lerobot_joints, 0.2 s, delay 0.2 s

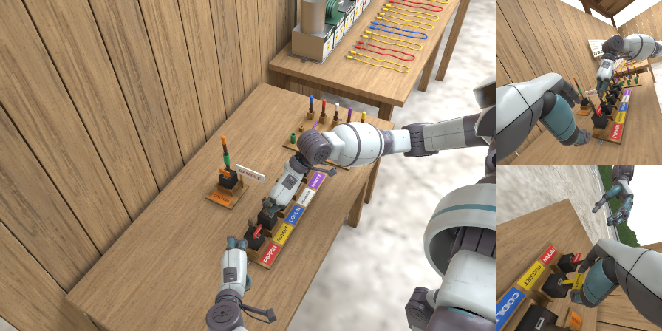R joints 50 27 -48 115 46 -67 -44, 614 66 148, 49 3 -87, -7 100 0, 24, tips 22 27 153, 22 88 154, 9 55 79. L joints 6 84 -15 116 160 -25 -85, 540 319 215, 22 -52 -83, -59 60 -54, 68, tips 21 -14 153, 30 -102 155, 6 -102 155. Torso joints 521. Base. Camera 150 735 1242, 42 -52 -74, -82 -57 -7
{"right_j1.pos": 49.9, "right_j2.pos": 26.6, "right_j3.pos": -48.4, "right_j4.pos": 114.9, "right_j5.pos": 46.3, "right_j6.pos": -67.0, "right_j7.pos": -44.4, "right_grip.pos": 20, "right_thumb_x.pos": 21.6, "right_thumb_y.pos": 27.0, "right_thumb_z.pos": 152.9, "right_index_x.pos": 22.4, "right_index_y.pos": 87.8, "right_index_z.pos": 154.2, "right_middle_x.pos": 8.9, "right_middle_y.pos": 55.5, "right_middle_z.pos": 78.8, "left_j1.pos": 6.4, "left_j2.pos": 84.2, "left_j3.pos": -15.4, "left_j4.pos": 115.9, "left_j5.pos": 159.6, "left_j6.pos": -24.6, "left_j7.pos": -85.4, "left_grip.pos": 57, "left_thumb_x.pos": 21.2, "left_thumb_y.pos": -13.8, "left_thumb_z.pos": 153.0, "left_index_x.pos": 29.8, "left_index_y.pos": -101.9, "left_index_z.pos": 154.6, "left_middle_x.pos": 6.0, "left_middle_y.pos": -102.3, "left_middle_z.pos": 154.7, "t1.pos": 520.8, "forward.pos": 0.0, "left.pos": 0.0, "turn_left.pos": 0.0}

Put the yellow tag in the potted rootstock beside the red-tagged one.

{"right_j1.pos": 48.4, "right_j2.pos": 26.8, "right_j3.pos": -48.1, "right_j4.pos": 114.4, "right_j5.pos": 46.3, "right_j6.pos": -65.0, "right_j7.pos": -44.5, "right_grip.pos": 8, "right_thumb_x.pos": 22.6, "right_thumb_y.pos": 40.6, "right_thumb_z.pos": 150.2, "right_index_x.pos": 24.3, "right_index_y.pos": 74.4, "right_index_z.pos": 151.4, "right_middle_x.pos": 8.9, "right_middle_y.pos": 55.5, "right_middle_z.pos": 78.7, "left_j1.pos": 6.4, "left_j2.pos": 84.2, "left_j3.pos": -15.3, "left_j4.pos": 115.8, "left_j5.pos": 159.6, "left_j6.pos": -24.6, "left_j7.pos": -85.4, "left_grip.pos": 58, "left_thumb_x.pos": 21.0, "left_thumb_y.pos": -13.9, "left_thumb_z.pos": 152.8, "left_index_x.pos": 29.8, "left_index_y.pos": -101.9, "left_index_z.pos": 154.7, "left_middle_x.pos": 6.1, "left_middle_y.pos": -102.5, "left_middle_z.pos": 154.3, "t1.pos": 520.8, "forward.pos": 0.0, "left.pos": 0.1, "turn_left.pos": 0.0}
